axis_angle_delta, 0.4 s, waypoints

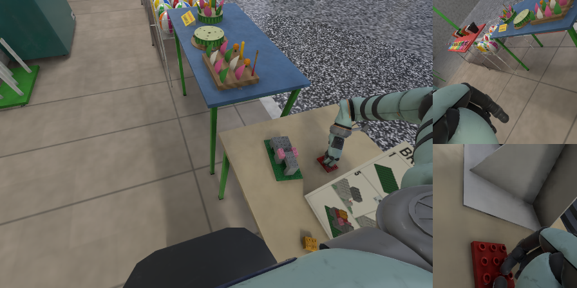R 310 -528 5, 0 0 -100, -77 64 0, 0, tips 15 29 90, 16 47 90, 6 37 57. L 331 398 410, 0 0 -100, -96 29 0, 28, tips 13 -11 104, 13 -67 105, 5 -37 62. Base. Camera 113 -21 607, 53 -19 -83, -29 -96 3

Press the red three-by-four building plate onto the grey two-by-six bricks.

right position: 1.9 3.0 4.8; rotation: 0.00 -0.02 1.00 16.0; gripper: 0.1; thumb: 0.0 0.3 -0.1; index: 0.0 -0.2 -0.1; middle: 0.0 0.0 -0.2
left position: 0.1 -0.2 0.1; rotation: 0.70 -0.64 -0.33 0.3; gripper: 2.8; index: 0.0 0.0 0.0; middle: 0.0 0.0 -0.1
base: 0.0 0.0 0.0
